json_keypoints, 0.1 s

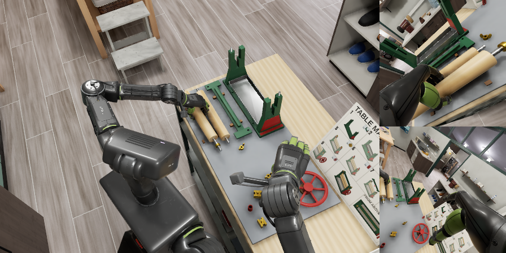R 348 -195 475, 29 17 -94, 81 47 34, 96, tips 15 -12 123, 21 106 124, 4 106 125, -13 107 122, -28 104 102. L 441 334 66, 1 0 -100, -97 26 0, 37, tips 17 -20 124, 21 -72 125, 4 -72 126, -13 -72 122, -27 -69 109. Base. Camera -44 -434 1310, 28 50 -82, 78 -61 -11
{"right": {"points": [312.7, -216.0, 587.6, 300.8, -222.8, 455.0, 395.1, -167.9, 494.6], "thumb": [15.0, -12.0, 123.1], "index": [21.1, 105.6, 124.2], "middle": [4.0, 106.3, 125.3], "ring": [-12.5, 106.7, 121.6], "little": [-28.1, 104.4, 102.2]}, "left": {"points": [440.7, 333.5, 186.3, 413.9, 341.1, 66.2, 468.7, 326.4, 66.4], "thumb": [16.7, -20.0, 124.3], "index": [21.0, -72.1, 125.2], "middle": [3.7, -71.6, 126.0], "ring": [-12.9, -72.1, 121.5], "little": [-27.5, -69.4, 109.1]}, "base": [0.0, 0.0, 0.000]}

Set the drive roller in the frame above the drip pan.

{"right": {"points": [312.5, -216.4, 587.5, 300.7, -223.0, 455.0, 395.0, -168.2, 494.6]}, "left": {"points": [474.4, 321.2, 229.0, 455.0, 326.8, 109.0, 494.9, 316.0, 109.1], "thumb": [16.7, -55.0, 112.3], "index": [20.2, -54.1, 120.2], "middle": [4.7, -59.6, 122.0], "ring": [-12.7, -68.7, 120.8], "little": [-27.4, -68.3, 109.0]}}
